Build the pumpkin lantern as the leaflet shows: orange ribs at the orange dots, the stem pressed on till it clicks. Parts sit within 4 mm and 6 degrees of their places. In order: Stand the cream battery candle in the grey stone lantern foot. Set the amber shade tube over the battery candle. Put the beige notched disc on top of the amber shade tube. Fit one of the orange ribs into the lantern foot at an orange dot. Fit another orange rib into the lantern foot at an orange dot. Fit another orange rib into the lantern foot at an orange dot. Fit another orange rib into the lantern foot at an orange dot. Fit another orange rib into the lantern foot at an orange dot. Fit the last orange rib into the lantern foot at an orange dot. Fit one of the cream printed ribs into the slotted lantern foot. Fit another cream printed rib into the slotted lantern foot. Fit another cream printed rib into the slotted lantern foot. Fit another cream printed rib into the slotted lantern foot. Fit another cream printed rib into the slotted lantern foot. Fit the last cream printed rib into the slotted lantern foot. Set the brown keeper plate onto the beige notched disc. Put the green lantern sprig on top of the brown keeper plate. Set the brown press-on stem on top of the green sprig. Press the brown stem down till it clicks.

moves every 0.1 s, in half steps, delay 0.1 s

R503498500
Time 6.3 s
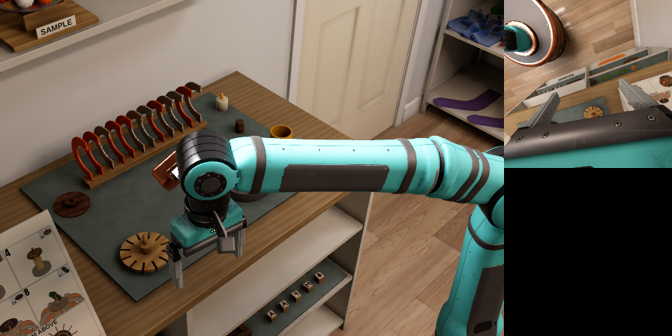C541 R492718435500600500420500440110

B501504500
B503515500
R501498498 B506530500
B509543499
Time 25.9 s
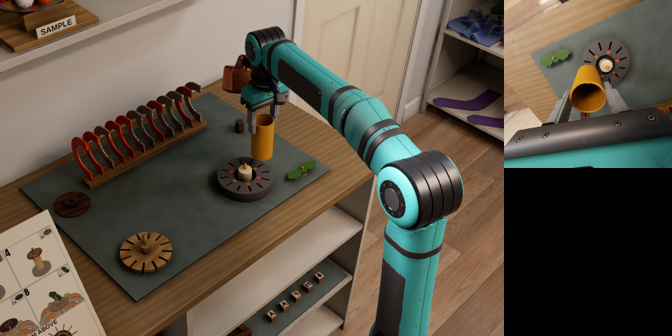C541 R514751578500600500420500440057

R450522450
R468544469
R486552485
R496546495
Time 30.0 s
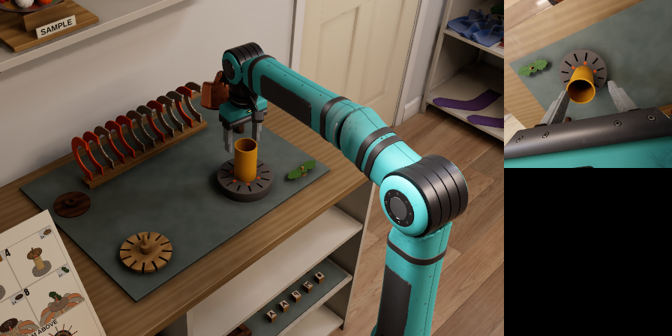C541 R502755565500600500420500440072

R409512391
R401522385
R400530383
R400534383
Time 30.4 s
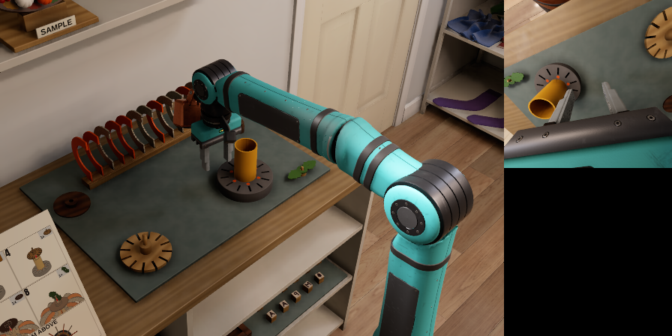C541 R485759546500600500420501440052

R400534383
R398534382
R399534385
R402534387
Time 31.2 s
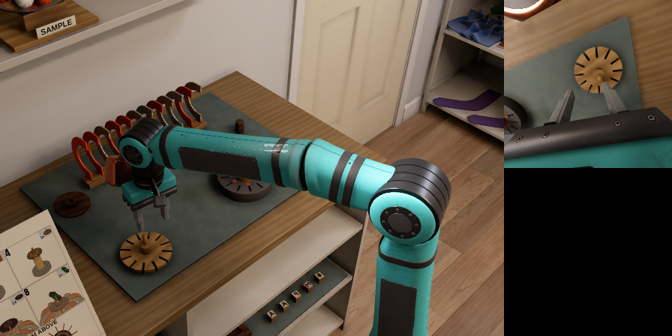C541 R453771509501600500420501440052

R483504480
hold
hold
hold
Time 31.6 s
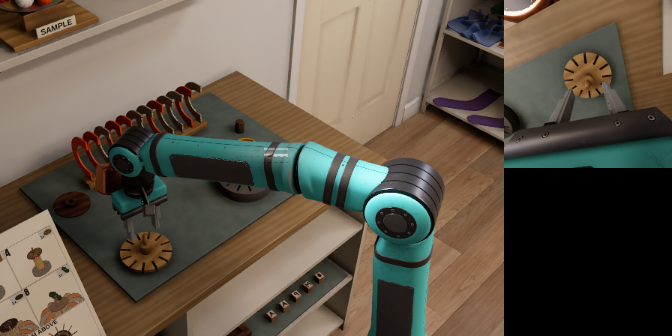C541 R450771506500600500420500440052

hold
hold
R504496501
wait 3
R503510500
R503526500
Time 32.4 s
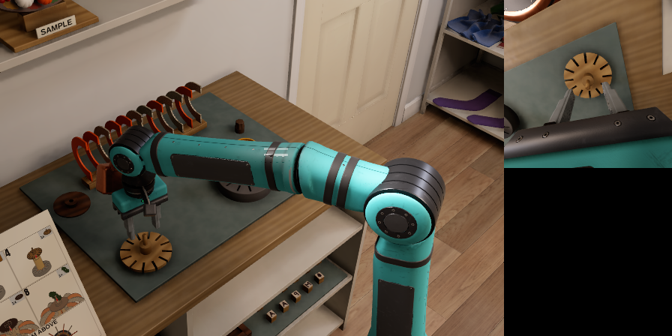C541 R451771507500600500420500440052

R503548500
R503560500
R503558500
R503546500
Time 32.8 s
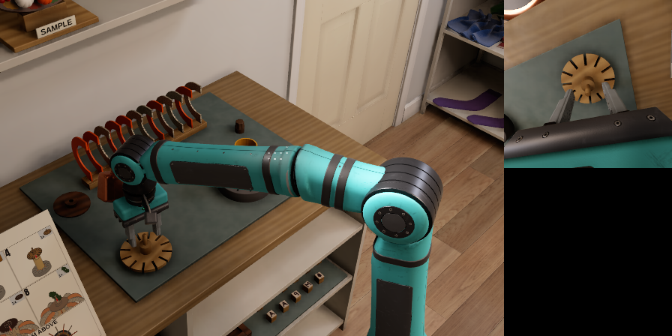C541 R451780507500600500420500440052

R503530500
R503520500
R503510500
hold
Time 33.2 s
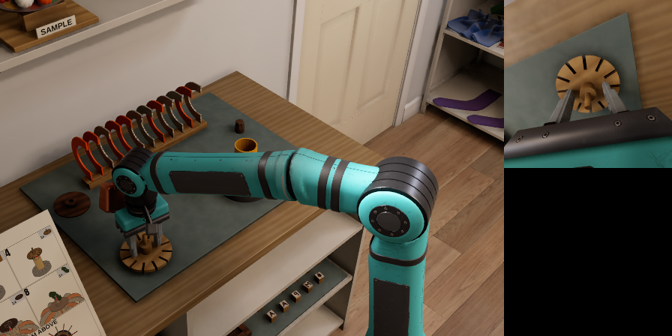C541 R451786507500600500420500440052

hold
R503496500500500500460
R503496500500500500460
R503498500500500500460
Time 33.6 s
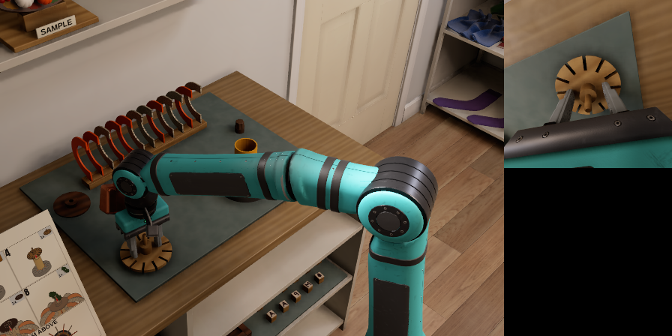C541 R451787507500600500420500440040

R503498500500500500471
hold
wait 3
R503484502
R507468508500498500500
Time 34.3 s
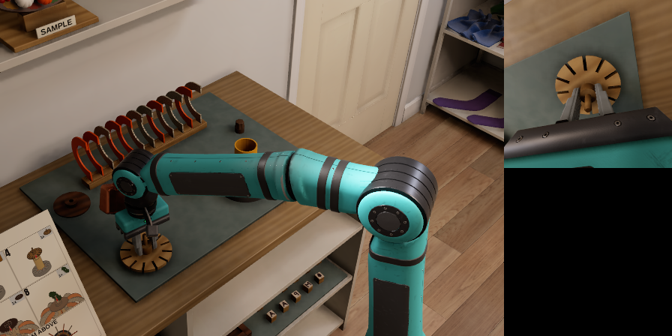C541 R451786507500600500420500440027

R524446525500496500500
R544434548500494500500
R566428572500492500500
R580428589502492501500
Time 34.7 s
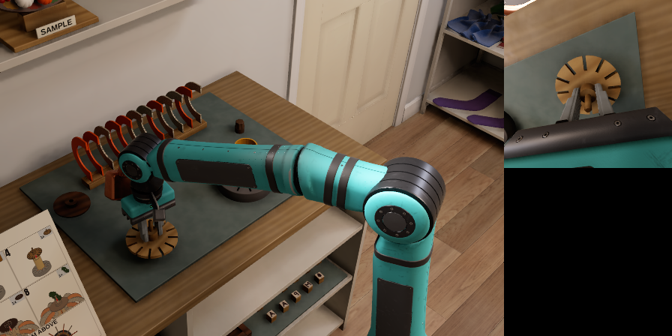C541 R457776514500600499422500438027

R588434598502490501500
R591438600500490500500
R593440601501488498500
R592440601501488498500
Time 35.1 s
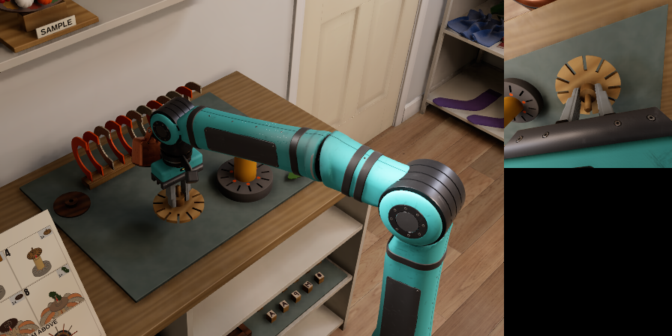C541 R473765532499600499426499433027

R592442604501488499500
R592442603501490499500
R592448603501490499500
R589452601501490499500
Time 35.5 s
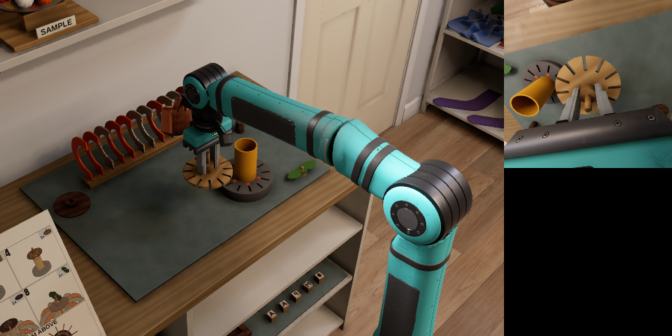C541 R489755551500600499430499428027

R586462598501490499500
R581472589501490499500
R569490576501492499500
R553506557502494499500
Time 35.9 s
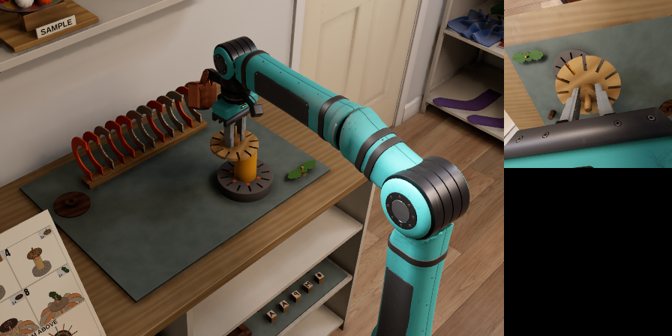C541 R503750567500600500435499424027

R533514535
R517516517500498500500
R507510505
hold
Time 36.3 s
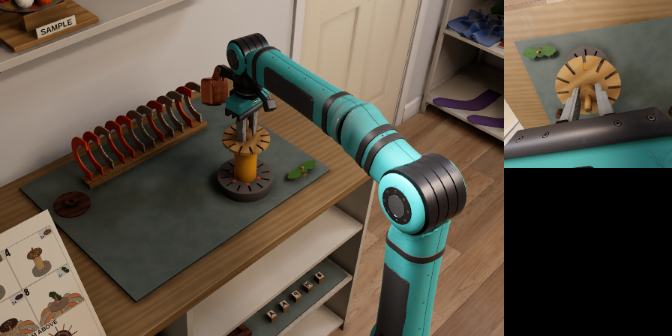C541 R508753572500600500436500423027

R500500500
hold
hold
hold
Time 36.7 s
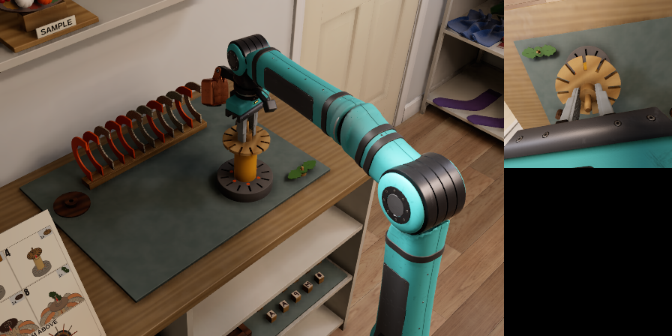C541 R508753572500600500436500423027

hold
R500498497
R499498496
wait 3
R502500499
R503502497
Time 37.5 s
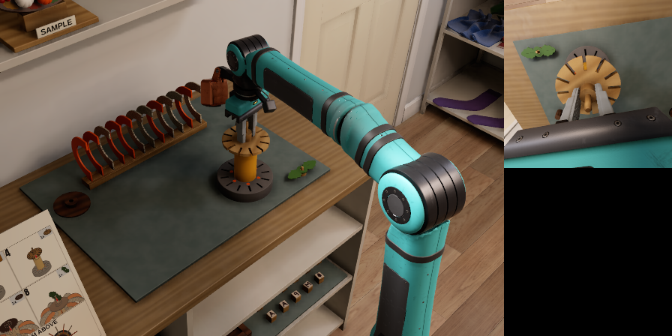C541 R507753572500600500436500423027

R503504497
R502506499
R502506499
R500508500
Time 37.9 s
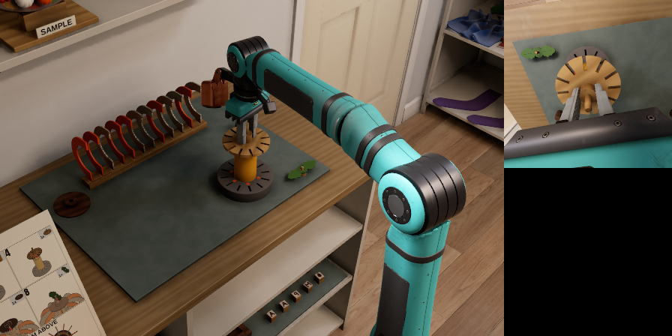C541 R507754572500600499436500423027

R502506499
R502506499
hold
hold
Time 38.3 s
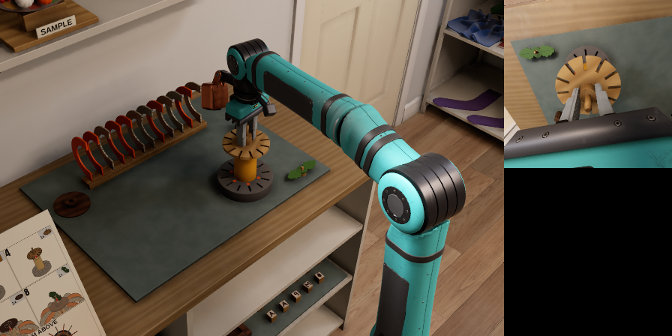C541 R508756572500600500436500423027

hold
R500498497500500500515
hold
hold
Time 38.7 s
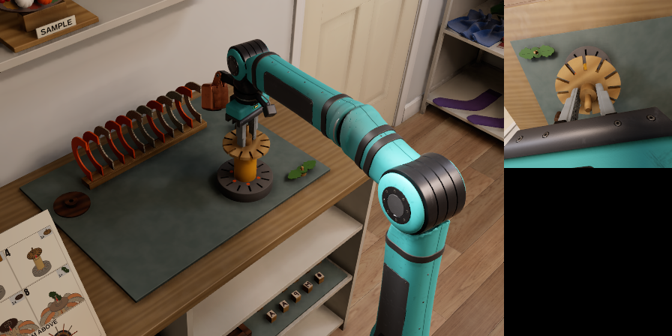C541 R508756572500600500436500423042

hold
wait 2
R500486500
R497474503
R489468509501500502500
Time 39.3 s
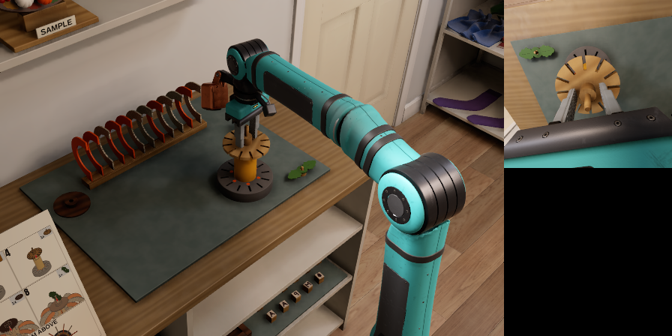C541 R507754572500600499436500423042

R478470521
R464478538503502503500
R450484559504504505500
R435494585506504508500
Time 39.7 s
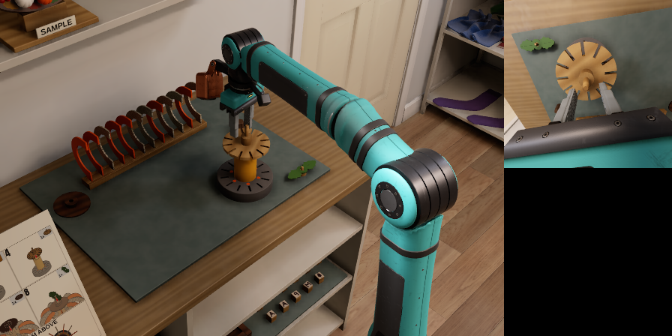C541 R501750578498600501435500424042

R422502607506506508476
R416508620508506506500
R414512625507506505500
R417514624505506503500
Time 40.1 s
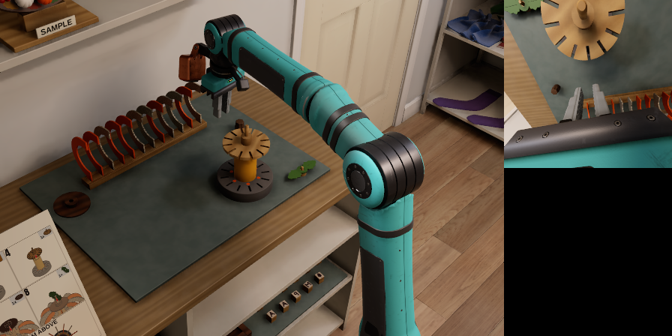C541 R487751599495600505433500426018

R419514623503506503500
R422508614500506500500
R426502601496504496500
R437504579493502493500
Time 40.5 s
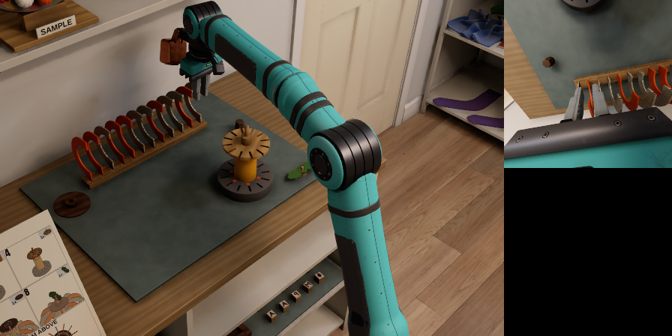C541 R472753620495600505430500428018

R448512559492502491500
R461524540492502491500
R470534526492502491500
R479536518493500493500
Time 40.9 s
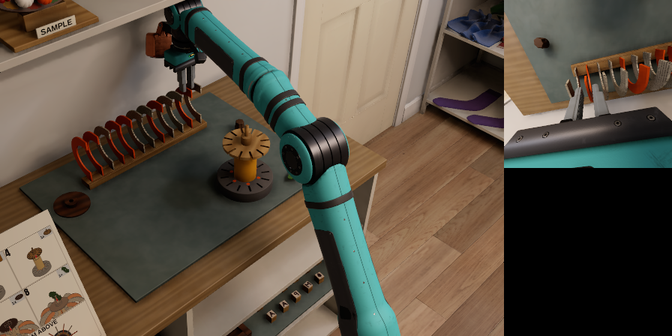C541 R464757629501600499429500429018

R487528510496500496500
R494514506
R500502500500500500482
hold
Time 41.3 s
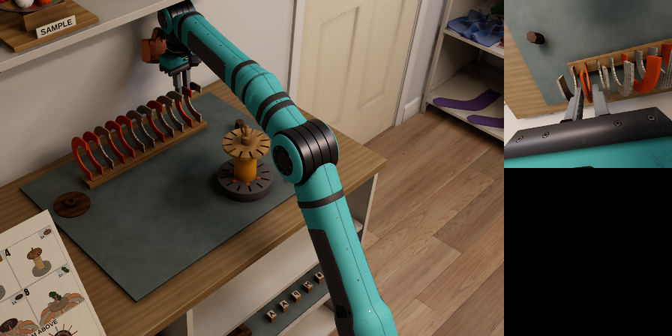C541 R462761631503600497429500429014

hold
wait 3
R501492496501500501500
R504486493503500503500
R504470493
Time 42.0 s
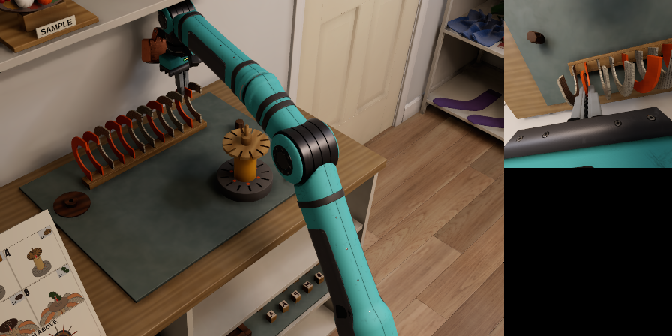C541 R462761631502600497429500429003

R506458494503502503500
R510458490501506501500
R520470483500514500500
R536482465500528500500
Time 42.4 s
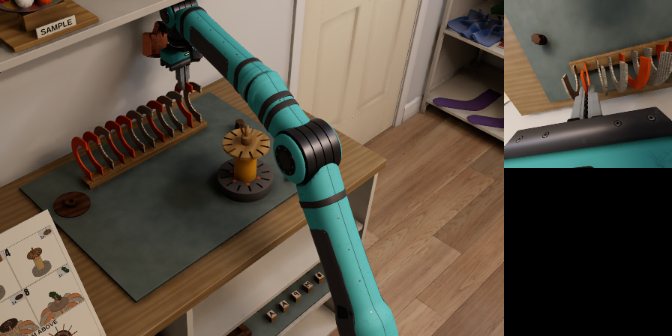C541 R464755630501600499428500431003

R553494451500542500500
R569496436500554500500
R579498431500560500500
R585494432500564500500
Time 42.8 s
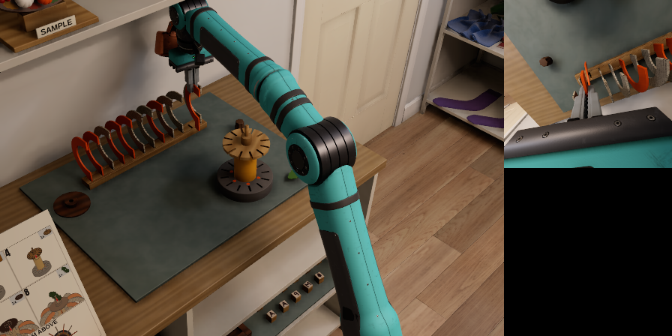C541 R473754621500600498412500453003

R587492432500566500500
R591486434501570498500
R592482433500572498500
R595480433500572498500
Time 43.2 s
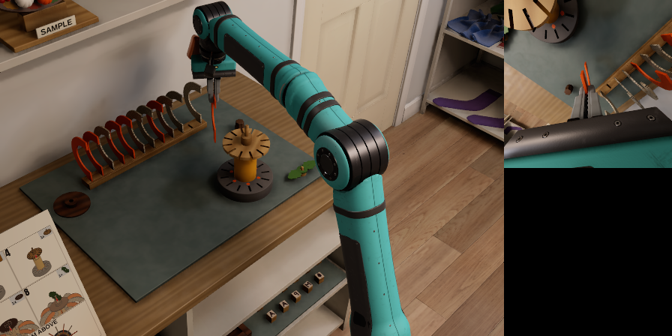C541 R489753609500600498400500494003

R594482432500570500500
R589490435500568500500
R585496440500564500500
R576502444499556498500
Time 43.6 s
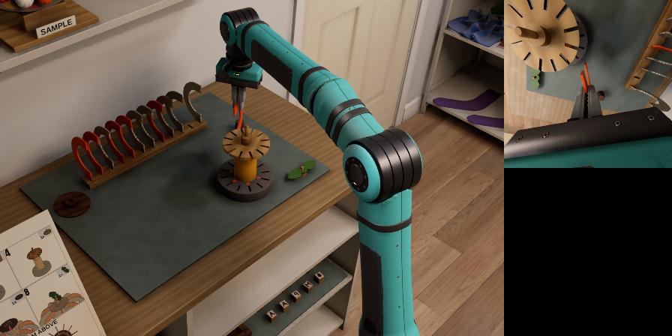C541 R506751597499600499407499537003

R569504448499550498500
R557506455499544498500
R549506462500538500500
R536504471500528500500
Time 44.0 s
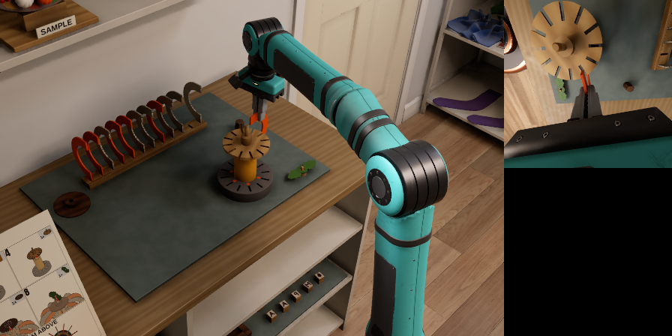C541 R517752589499600499423500564003

R525502480500518500500
hold
hold
R501498499
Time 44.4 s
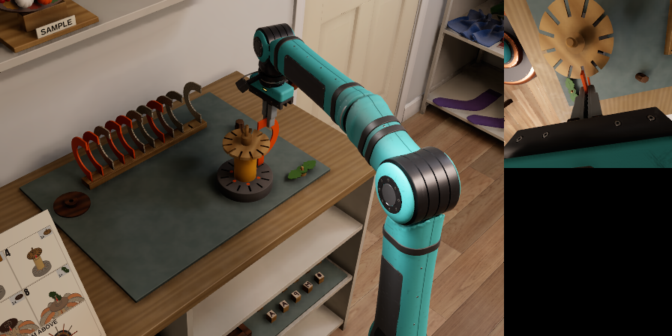C541 R522753586499600499430500572003

hold
hold
R500500497
R500504497499502501500
R500506497
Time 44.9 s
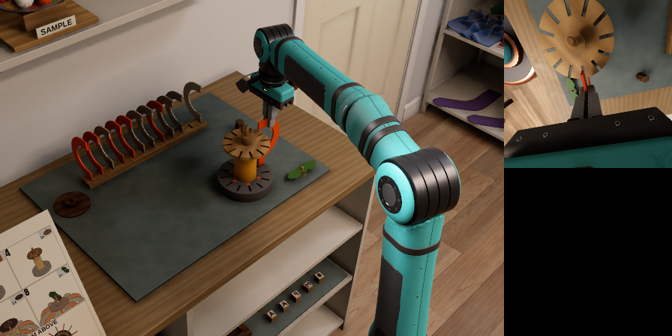C541 R522753586498600499430500572003

R500508497
R500512497
R500516497
R500516497
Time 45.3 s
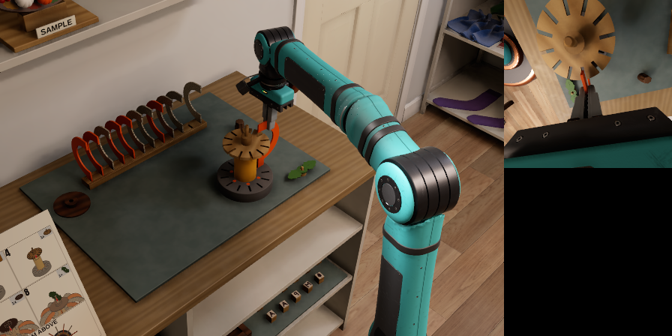C541 R522756586498600498431500572003

R500512497
hold
R501500499
R501498499
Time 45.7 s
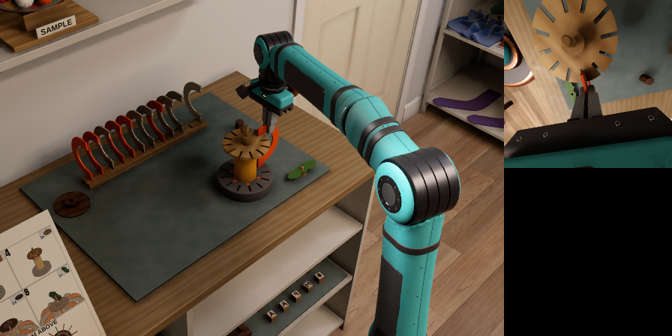C541 R522758586498600498431500572003

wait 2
R501500499
R501504499
hold
R500500497500500500515
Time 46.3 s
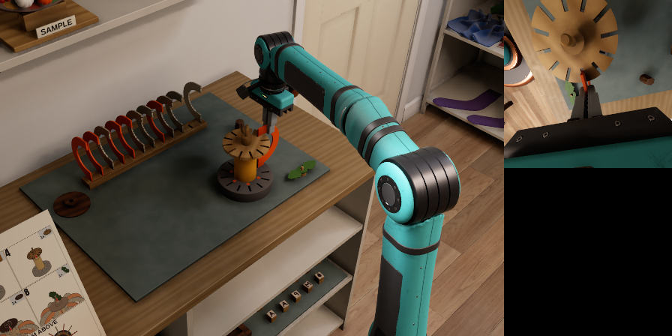C541 R522758586498600498431500572003

R500498497
hold
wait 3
R501482499500498500500
R499468499500496500500
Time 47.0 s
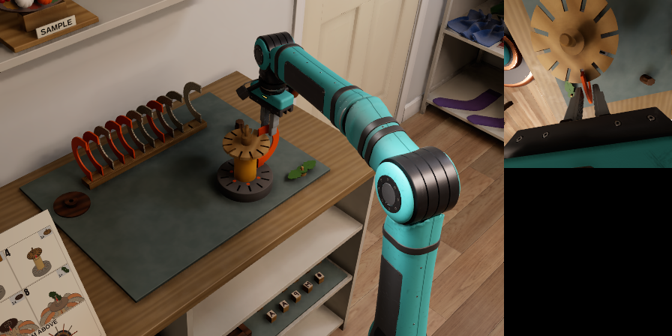C541 R522758586498600498431500572018

R493456499501492499500
R483454500501486499500
R465462505501474499500
R445470512501462499500
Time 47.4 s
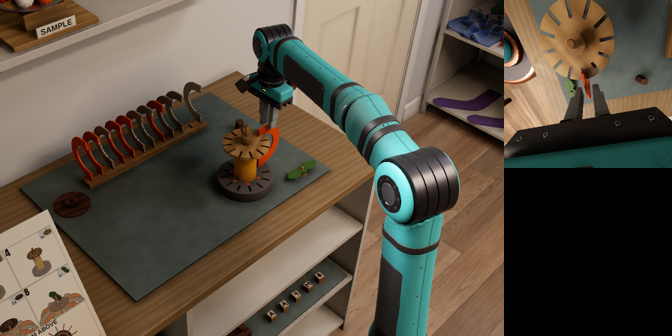C541 R520751586499600498426500568018

R419486521501450499500
R398496526502440499500
R387508528501436502500
R382512525501434502500
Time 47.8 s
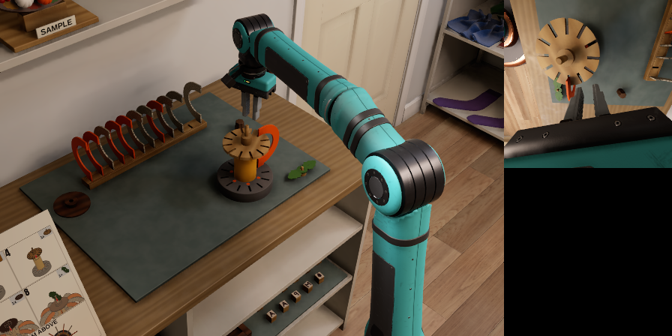C541 R505749590500600499409501541018

R383514524501432502500
R382514523501432502500
R382514523500432502500
R385512522498432502500
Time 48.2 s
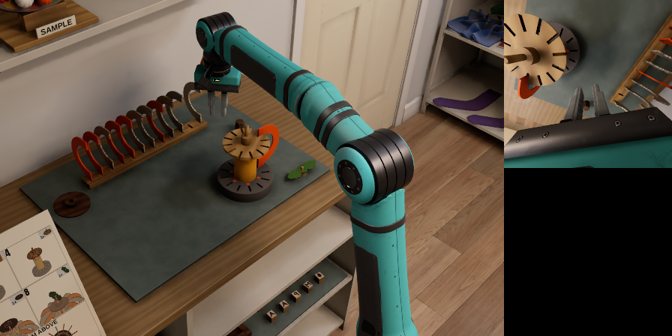C541 R483752595500600499400500500018

R389510520498434500500
R395506521496436499500
R404500526496438499500
R414498536496442500500
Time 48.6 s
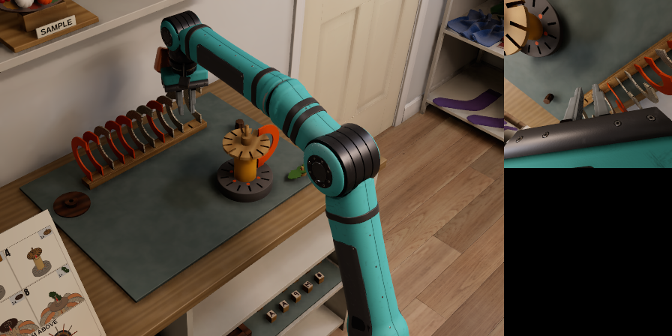C541 R463754599502600498409501459018

R426506546497454501500
R438518551499466502500
R452530549500476500500
R461534543500482500500
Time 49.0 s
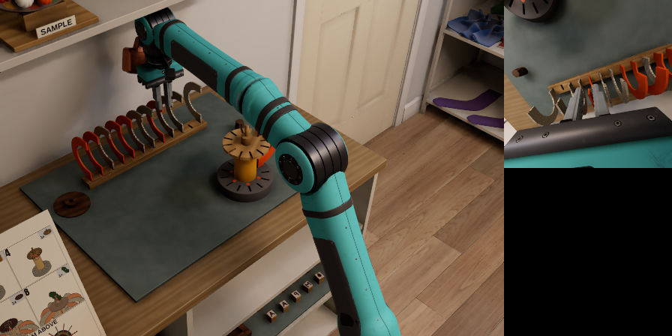C541 R450756607503600497424500435018

R471528531500488500500
R481518521501492501500
R492508509
R497502503501498501482
